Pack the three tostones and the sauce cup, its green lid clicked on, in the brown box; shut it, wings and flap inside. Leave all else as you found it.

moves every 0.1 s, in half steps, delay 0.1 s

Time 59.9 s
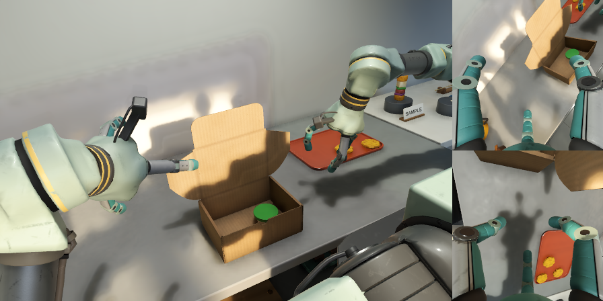C529 R555608428473595518506484598080t500452646i541524646m458524646e637562436 L460566361509550586599502488142t500582647i571459647m429459647e448598277

R549498578504546501500
R548498584505544503500
R549500592506544503500
R550502600507544505500
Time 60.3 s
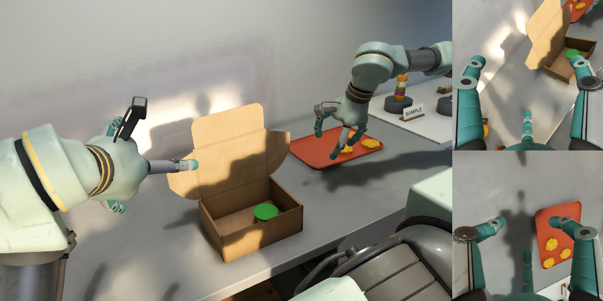C529 R563608442478594526533482593080t500452646i541524646m458524646e645562435 L460566361509550586599502488142t500582647i571459647m429459647e448598277

R551504608507542505500
R554506614507538505500
R555504618505530505500
R552506616505522505500e518526500
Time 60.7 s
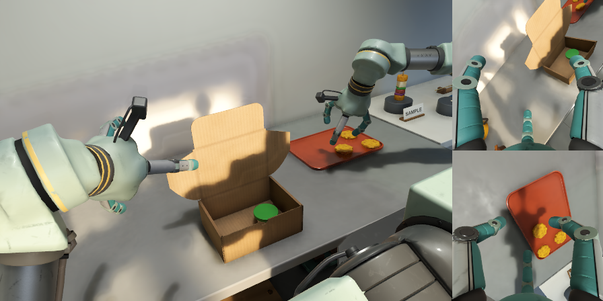C529 R572609462483592534556480581080t500452646i541524646m458524646e651563434 L460566361509550586599502488142t500582647i571459647m429459647e448598277

R547518607
R539532592
R527550565502502500500
R518558540
